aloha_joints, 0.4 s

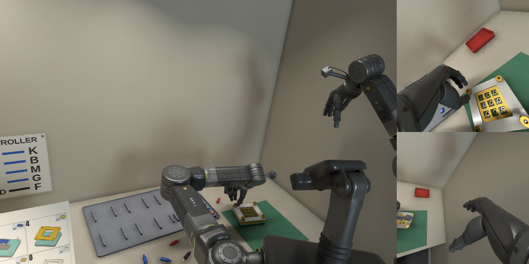R joints 148 8 -78 42 -94 106 -145, 545 -86 1293, 0 0 -100, 100 -1 0, 96, tips 15 -12 123, 21 106 124, 4 106 125, -13 107 122, -28 104 102. L joints 109 38 -94 104 59 -93 96, 575 184 865, 0 0 -100, -86 -51 0, 22, tips 15 -28 124, 24 -66 125, 6 -66 125, -10 -40 66, -21 -39 60. Torso joints 163. Base. Camera -459 280 1599, 92 8 -39, 14 -99 10
[1.895, 0.668, -1.643, 1.819, 1.026, -1.626, 1.668, 0.23, 0.015, -0.028, 0.124, 0.024, -0.066, 0.125, 0.006, -0.066, 0.125, -0.010, -0.040, 0.066, -0.021, -0.039, 0.060, 2.578, 0.142, -1.355, 0.740, -1.641, 1.852, -2.532, 1.00, 0.015, -0.012, 0.123, 0.021, 0.106, 0.124, 0.004, 0.106, 0.125, -0.013, 0.107, 0.122, -0.028, 0.104, 0.102, 0.163, 0.000, 0.000, 0.000]

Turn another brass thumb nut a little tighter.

[1.890, 0.666, -1.643, 1.820, 1.023, -1.628, 1.678, 0.23, 0.014, -0.029, 0.124, 0.024, -0.066, 0.126, 0.007, -0.066, 0.125, -0.010, -0.040, 0.065, -0.021, -0.039, 0.060, 2.578, 0.142, -1.355, 0.740, -1.641, 1.852, -2.532, 1.00, 0.015, -0.012, 0.123, 0.021, 0.106, 0.124, 0.004, 0.106, 0.125, -0.013, 0.107, 0.122, -0.028, 0.104, 0.102, 0.163, 0.000, 0.000, 0.000]
